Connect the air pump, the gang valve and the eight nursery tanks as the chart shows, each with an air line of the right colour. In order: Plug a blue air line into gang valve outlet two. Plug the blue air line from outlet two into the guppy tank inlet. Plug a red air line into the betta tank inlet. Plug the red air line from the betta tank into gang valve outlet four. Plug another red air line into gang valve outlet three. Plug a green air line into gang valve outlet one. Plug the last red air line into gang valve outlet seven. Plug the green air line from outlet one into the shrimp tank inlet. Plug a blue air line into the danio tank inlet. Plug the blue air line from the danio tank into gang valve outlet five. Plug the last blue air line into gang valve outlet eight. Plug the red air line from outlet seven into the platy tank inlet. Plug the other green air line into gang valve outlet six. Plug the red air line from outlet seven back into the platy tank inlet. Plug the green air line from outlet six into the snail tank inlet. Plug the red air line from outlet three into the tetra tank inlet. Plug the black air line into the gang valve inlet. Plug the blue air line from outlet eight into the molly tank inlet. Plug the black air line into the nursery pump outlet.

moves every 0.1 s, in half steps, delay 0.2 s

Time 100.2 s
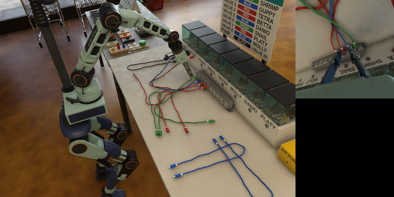C539 R542703553538592503491500600030e447594523

R475482390500556503500
R477488391501556502500
R478494393501558502500e487494492
R477500391500558503500e497498490
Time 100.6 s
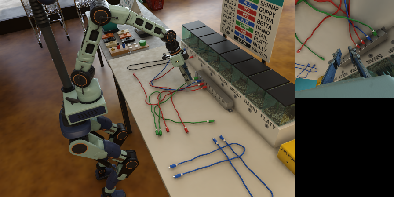C539 R536697530536593489531499595030e437588522

R478504390500558503500
R478506390501558502500
R478514390501556502500
R478522390498552501500
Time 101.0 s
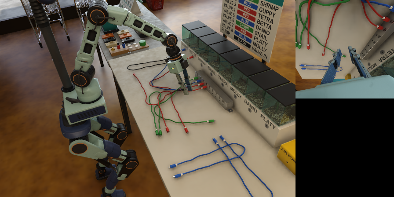C539 R531697506527593477568499573030e436587520

R478534390498550501500
R478544393500548500500
R481556401500540500500
R484564416500532500500
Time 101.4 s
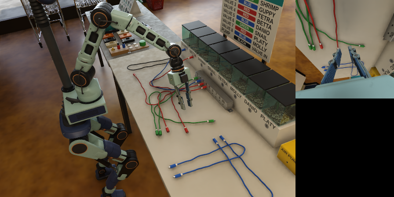C539 R526703482515594469591499541030e441590517

R490556448500520500500
R496540481500508500500
R499522498
hold
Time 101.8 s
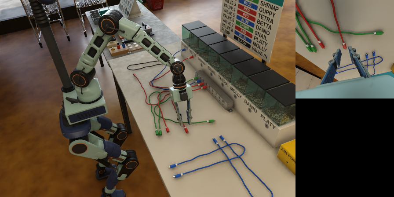C539 R523715467508594467598499521030e449597512

R500502500
hold
hold
R503508500500502500500
R503514500498502501500e509510496
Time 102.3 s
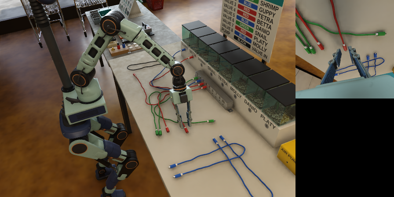C539 R523717467508594467598499522030e451598512

R503520500
R500522500
R501520502
R500514500
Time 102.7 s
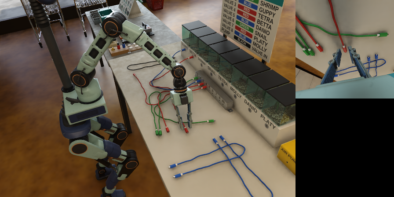C539 R523720467507594466598500521030e452599511

R500508500500502500500
R500506500
hold
hold
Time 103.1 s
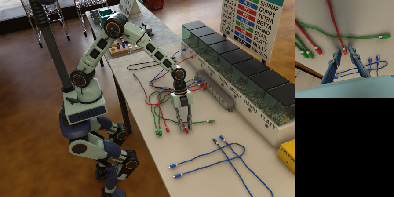C539 R523723467507594466598500520030e454601511

R499502498500500500490
R499502498500500500490
R500502500500500500490
R500500500500500500480
hold
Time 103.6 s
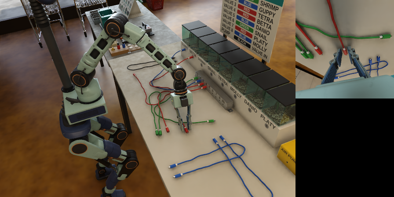C539 R523723467507594466598500520020e454601511

R500500500
hold
hold
R500496500
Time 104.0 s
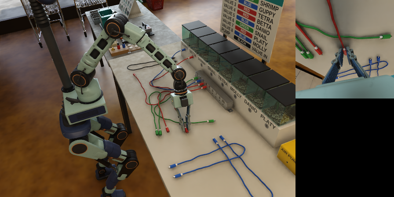C539 R523723467507594466598500520014e454601511

R500486500
R500472500
R500458500
R500448500
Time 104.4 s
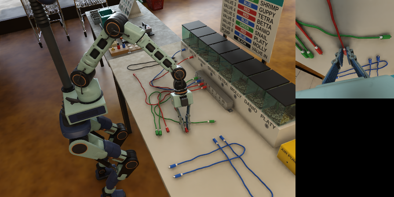C539 R523722467507594466598500520014e454601512

R500446500
R503446500
R503446500
R500460500
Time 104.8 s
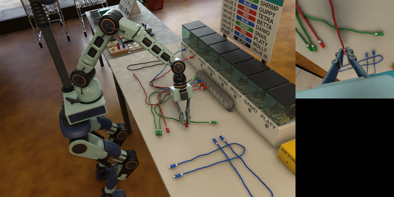C539 R523712467507594466598500520014e449597512

R500480500
hold
hold
hold
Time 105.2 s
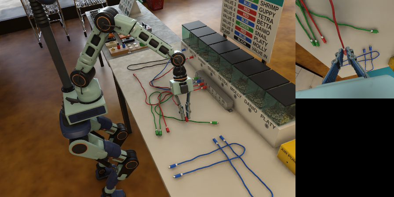C539 R523703467507594466598500520014e445594513

R508492514500492500500
R518482532500480500500
R529474555499464498500
R538472571499450498500
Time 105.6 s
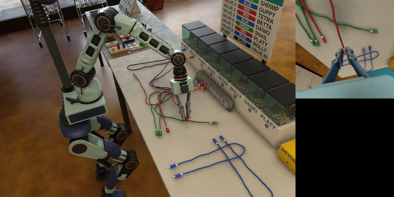C539 R524703468508594466598500522014e445594513

R539478575497440500500
R538484571499436498500
R536492565500436500500
R536498565502434499500e492498479
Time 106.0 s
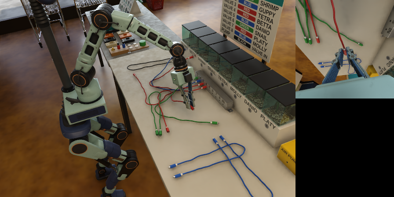C539 R532697482520593470584500555014e441591515

R536506565500434497500e499502474
R536510560500436497500e505506472
R537518562500434497500e514514468
R537528559500434497500e523522459
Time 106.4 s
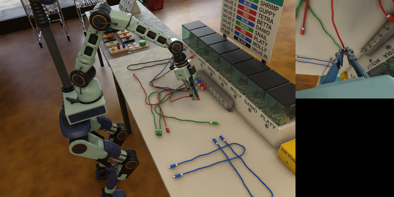C539 R540697496532593482548500588014e440590512

R539540558500436497500e532534452
R541552554500438497500
R545566542502446496500
R546570531503456498500
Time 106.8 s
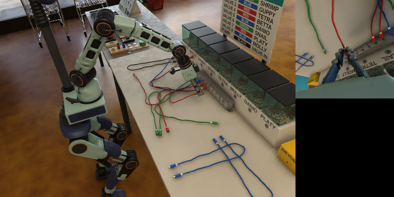C539 R548703509538592499501500600014e445595504

R537558518502474499500
R525536507
R511516502
R504506499
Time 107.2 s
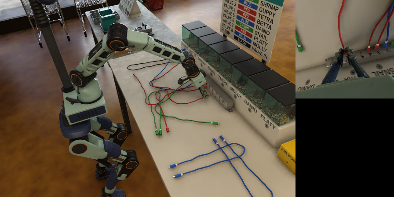C539 R558716516537592513469499595014e456609495

hold
R500502500
hold
hold
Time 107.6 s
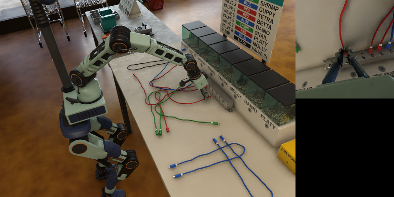C539 R559718516538592513469500595014e458610495

hold
R503500500
R507502503
R508504501
R510502500
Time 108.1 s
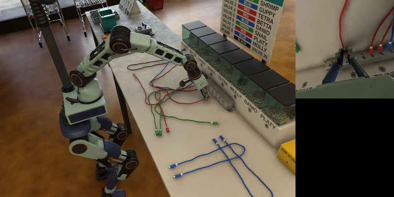C539 R559719516538592513469500595014e458611495

R512502499
R511502502497498500500
R510504500
R510504500
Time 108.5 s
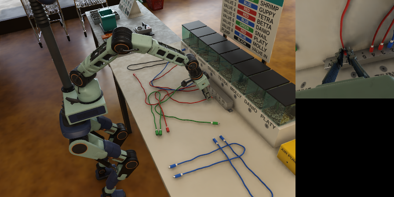C539 R562719516537592513469499595014e460612496

R511502502
R512500504
R511500502
R511500502
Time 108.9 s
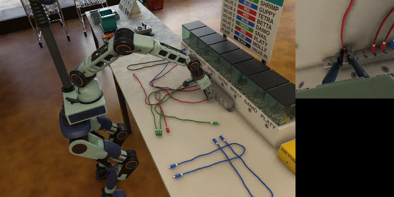C539 R564720517537592512468501595014e462614496

R511500505
R513498505
R515498507
R517498507
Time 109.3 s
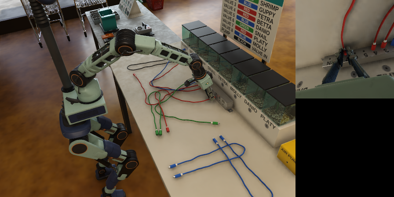C539 R566720517537592512468501595014e463615497

R520498508
R523498508
R526498509
R523496508
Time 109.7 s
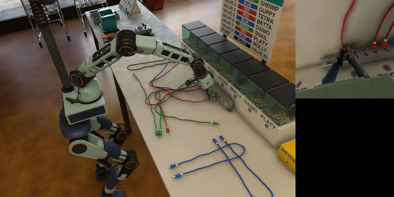C539 R567720517536593511468501595014e464617498

R527496510
R503504500500500500500
hold
hold
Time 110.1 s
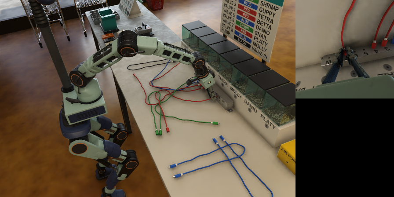C539 R568720518535593511468500595014e466618499

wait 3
R500502500
R500502500500500500510
R497500500500500500508
hold
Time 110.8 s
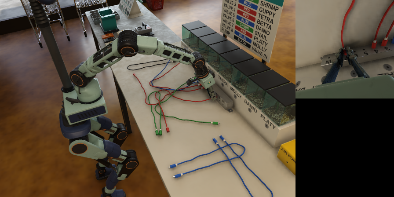C539 R568720518535593511468500595014e465617498

R500500500
R500498500
R490482497
R483460490500502500508
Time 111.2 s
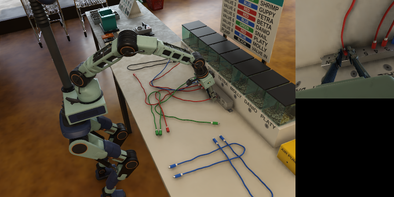C539 R568720518535593511468501595022e465617498

R476432473500510500500
R476416456500520503500
R481418432500530503500
R488436415501536502500
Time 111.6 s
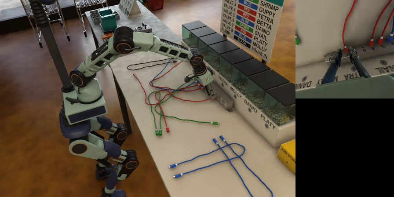C539 R564712515536593510471501596030e460611498

R492464400501538502500
R493490394500540503500
R493520397500538503500
R494542401500536503500e512520479
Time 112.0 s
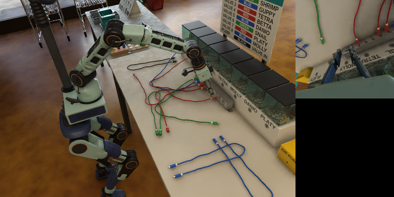C539 R561698497536593501496500600030e453604498

R495568420500532503500e520530480
R495582442498526501500
R497568472499516498500
R499540491499506498500
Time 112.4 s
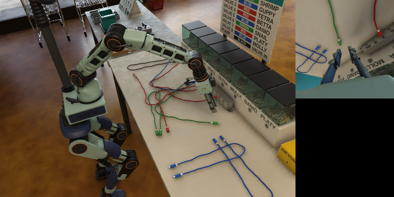C539 R559706477533594492523500597030e455608494

R499518498
R500510500
hold
hold
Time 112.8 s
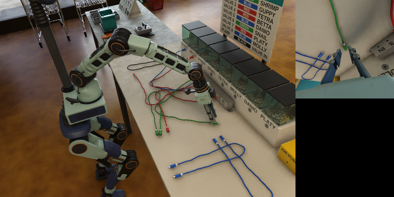C539 R559717473532594490530500595030e458612493

hold
R501508502500498500500
R502516503500496500500
R501522502
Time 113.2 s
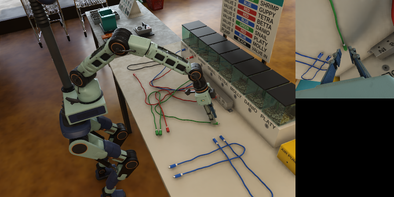C539 R559717473533594490530500595030e458612493

R500524500500498500500
R500522500
R501518502
R500510500
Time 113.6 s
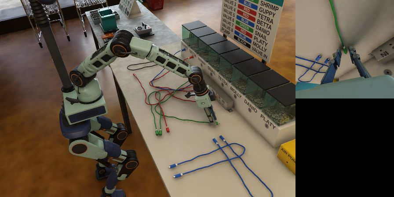C539 R559722473533594490528500596030e460614492

R500506500
hold
R500506500501500502490
R500506500501500502490
R500506500500500500490
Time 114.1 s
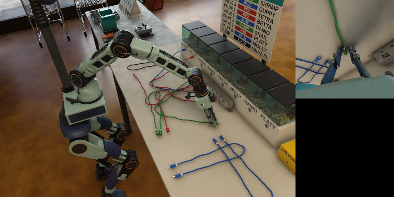C539 R559723473533594490528500596030e460615492

R500506503500500500476
hold
hold
hold
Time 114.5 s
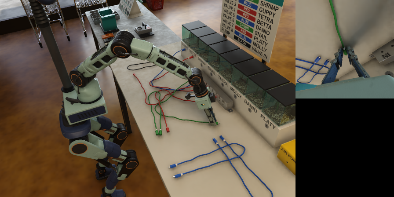C539 R559723473533594491528500596015e461615492

hold
R499504498
R499494498
R499482498
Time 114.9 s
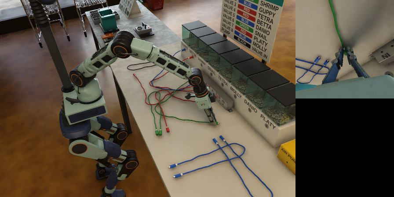C539 R559723473533594491528500596014e461615492

R500462500
R503446500
R500440500
R500442500
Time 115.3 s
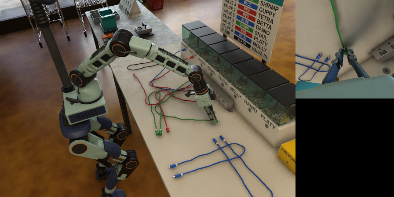C539 R559718473533594491528500596014e459613493

R500442500
R502442499
R502442499
R500446500
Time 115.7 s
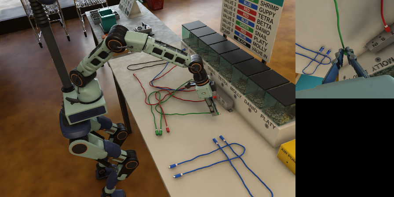C539 R559705473533594491528500596014e456609494

R500466500
hold
hold
hold
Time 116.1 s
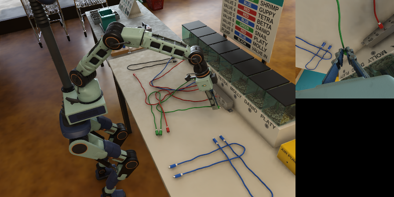C539 R559696473533594491528500596014e453606495

R495500521500498500500
R491500546500496500500e491486511
R485500582498490501500
R481502607500486500500
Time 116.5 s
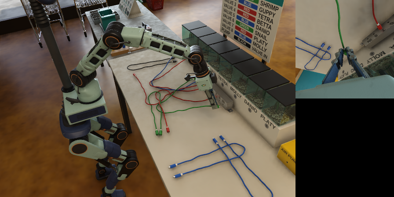C539 R559696476533594491527500596014e453605496

R478500621500484500500
R476500618501482502500
R476502618501478502500
R477502619500478500500
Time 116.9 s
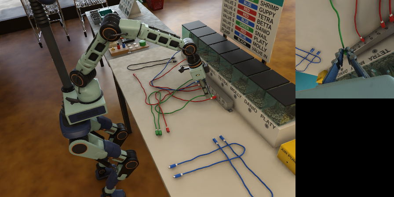C539 R555696499534594494517501599014e450599503

R477500619500478500500e491488529
R477500619501476502500
R478502617501476502500
R477502619500476500500
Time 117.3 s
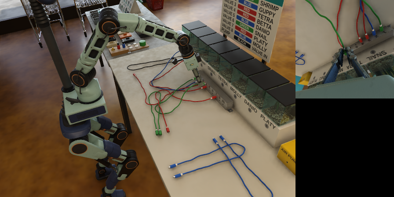C539 R550696525534594499500501600014e447596511

R477502619500478500500
R478502621503478500500
R480506620503480500500
R488510617500482500500
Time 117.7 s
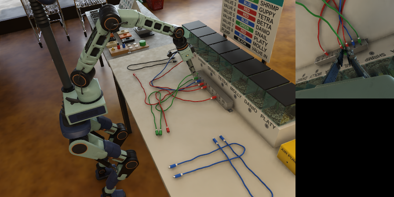C539 R545697552534594505483501598014e447595519

R511520605500486500500
R534530586500488500500e555546532
R540528553
R532518521
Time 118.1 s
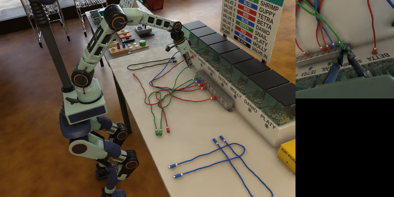C539 R546700575532594509471501596014e452598528

R519506506503500498500
R508504501
hold
R502500499
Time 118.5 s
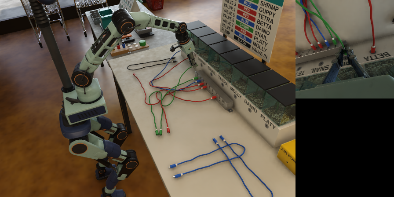C539 R552704580532594511469500595014e460605531

hold
hold
hold
hold
R504500499
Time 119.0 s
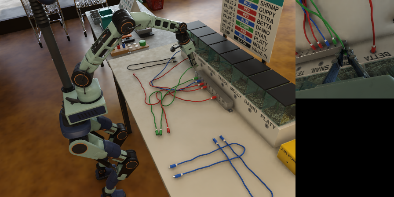C539 R552704580533594511469500595014e460605530

R509500499
R510500497
R510500497
R510500497
R510500497
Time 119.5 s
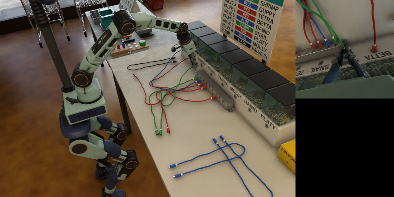C539 R554704580532594511469500595014e461606530

R510500500497500500500
R511500502
R511500505
R512500504
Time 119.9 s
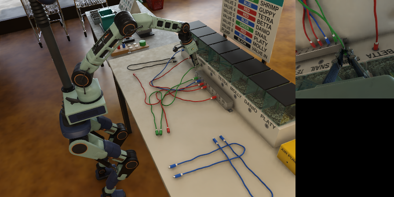C539 R556704579533594510469500595014e462608531

R514500502502500499500
R515498504
R518498504
R519498506
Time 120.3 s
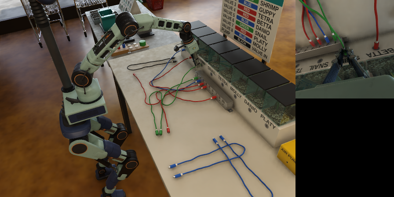C539 R557704580532594510469501595014e464610531

R522498507
R526498509
R523496508
R527496507
